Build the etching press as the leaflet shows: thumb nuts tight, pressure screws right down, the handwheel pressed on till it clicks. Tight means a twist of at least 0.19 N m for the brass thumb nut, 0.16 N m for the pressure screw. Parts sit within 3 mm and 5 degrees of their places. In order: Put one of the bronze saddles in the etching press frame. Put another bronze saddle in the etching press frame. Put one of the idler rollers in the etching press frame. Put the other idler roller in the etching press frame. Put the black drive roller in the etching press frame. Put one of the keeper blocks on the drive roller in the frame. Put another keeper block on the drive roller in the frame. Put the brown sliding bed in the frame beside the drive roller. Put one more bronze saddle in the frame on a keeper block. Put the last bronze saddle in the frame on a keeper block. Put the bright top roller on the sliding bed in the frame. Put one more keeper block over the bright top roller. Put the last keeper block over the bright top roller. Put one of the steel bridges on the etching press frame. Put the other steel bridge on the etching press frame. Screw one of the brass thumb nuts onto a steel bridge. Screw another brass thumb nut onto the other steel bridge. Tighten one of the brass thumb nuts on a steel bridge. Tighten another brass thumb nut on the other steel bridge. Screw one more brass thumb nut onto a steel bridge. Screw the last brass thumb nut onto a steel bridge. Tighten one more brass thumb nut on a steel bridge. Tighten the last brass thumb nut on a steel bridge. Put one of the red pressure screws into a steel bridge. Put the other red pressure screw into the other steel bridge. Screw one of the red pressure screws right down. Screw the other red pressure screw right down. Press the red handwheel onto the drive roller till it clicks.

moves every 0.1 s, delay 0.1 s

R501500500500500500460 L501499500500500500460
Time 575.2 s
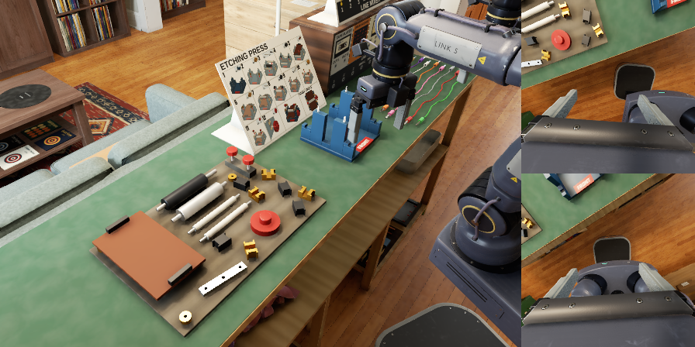C539 R632606472500600500590500543110e708553452 L563618429500600500590500543110e609559366

R498506502500499500460 L500505505500503500460
R494515507501498501460 L498514514501508500460
R488526512501498501500 L495524525502514500500
R484535516501497501460 L493531532502518500460
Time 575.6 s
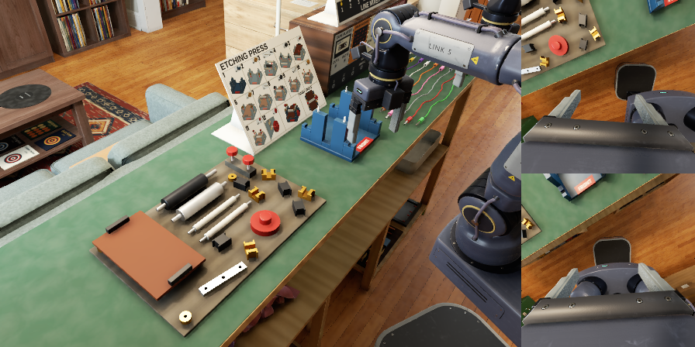C539 R629612474499600501589500545093e705553453 L562624435500600501594499533083e605558370

R482540518502496501460 L493535536502520500460
R482540518502496501461 L493534536503520501471
R482540518502496501500 L493535536503521501500
R482539517502496502500 L493534535503520501500
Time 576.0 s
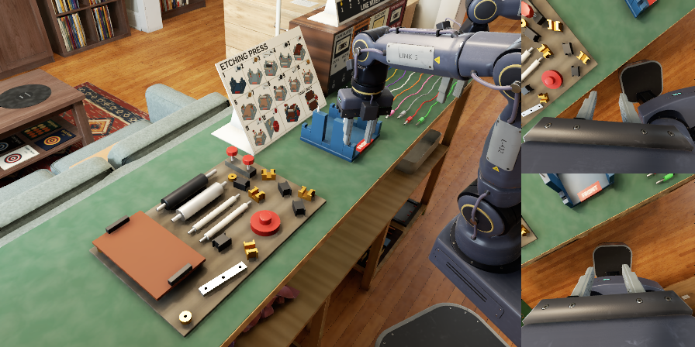C539 R621630482499600503586500550040e694555456 L558639451501600504600499503039e595557384

R482539517502496502500 L494530531503518501500
R482540518502496502500 L495524525503514501500
R485535515501497501500 L497515515502509501500
R489525511501497501500 L499505506
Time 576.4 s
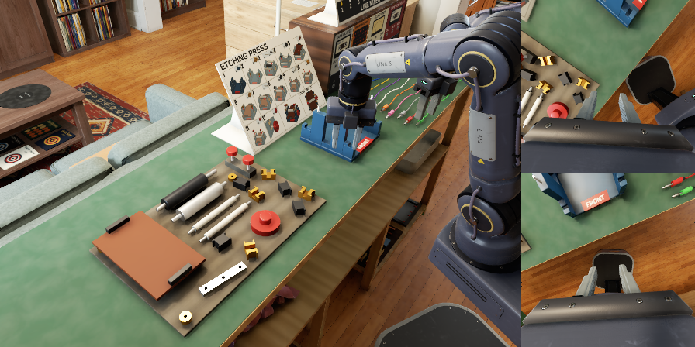C539 R613646490497600505584500555040e683559460 L556650461502600506598500482039e588558395

R494515507
hold
L502499499
R501499499
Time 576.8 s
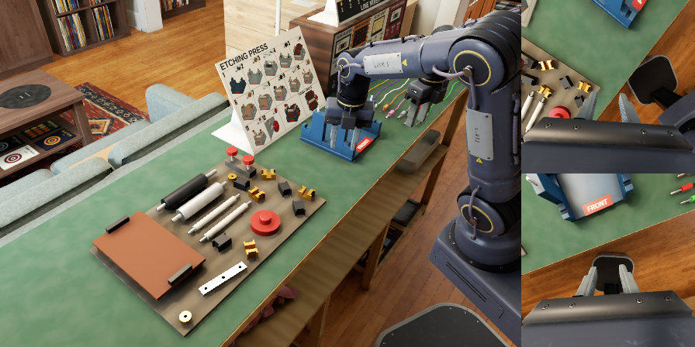C539 R611650492496600505583500556040e680560462 L556650462501600507598500482039e588558395

hold
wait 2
R502498499 L502498499
R503498499
hold
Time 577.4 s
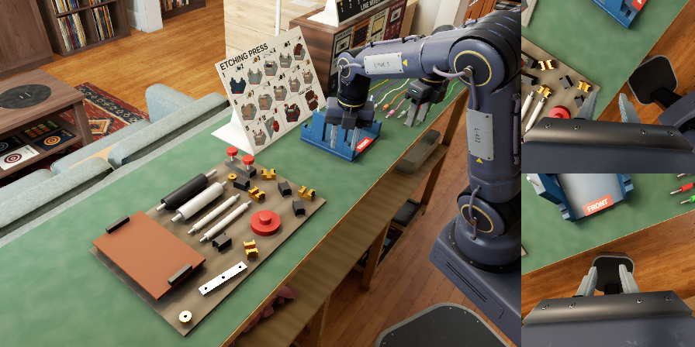C539 R611650491496600505583500556040e680560462 L556650462501600507598500482039e588558394

hold
hold
B502503505
B507510517
B514520532
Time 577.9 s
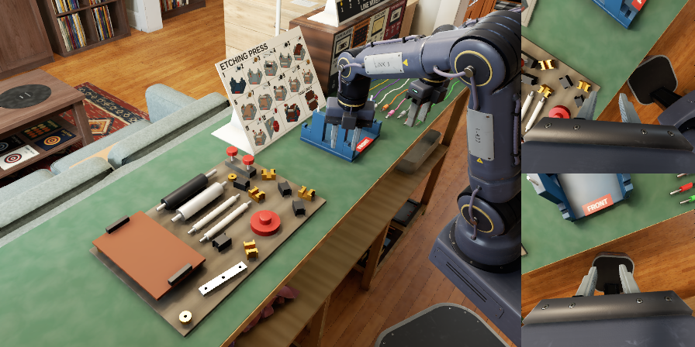C539 R610650491496600505582500557040e677560462 L555650460501600507599500483039e586558393

B520530547
B524538559
B527541566
B528544570
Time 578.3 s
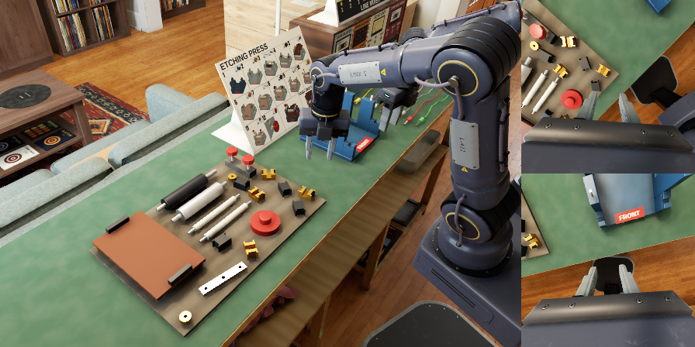C539 R581650483495600505573500569040e650560464 L531650444500600507600500498039e571558381

B528544570
L502499499 B526541565
B523535556
B517526542
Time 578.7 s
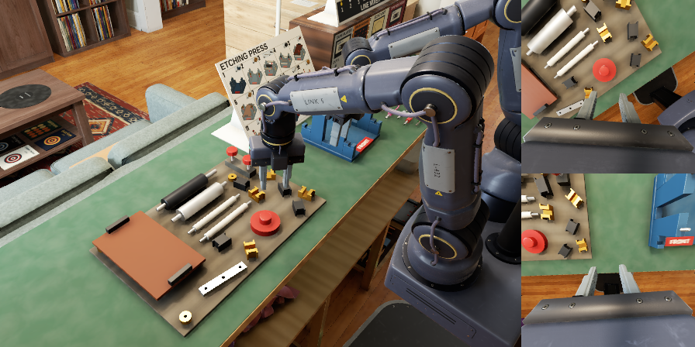C539 R546650464495600504557500582040e619560460 L505650417499600507598500518039e558558364

B511517527
B505507512
hold
hold
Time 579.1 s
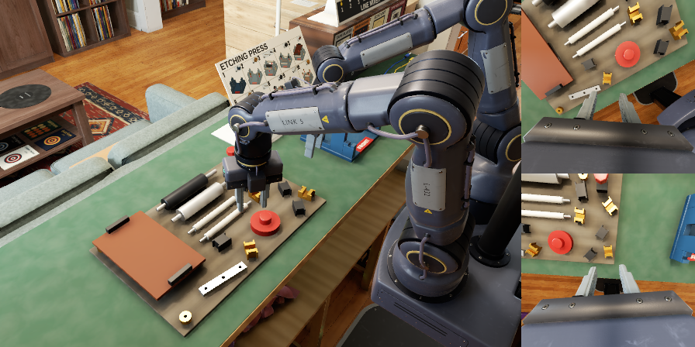C539 R536650457494600504552500586040e612560459 L498650407498600507597500524039e555558359

hold
hold
hold
hold
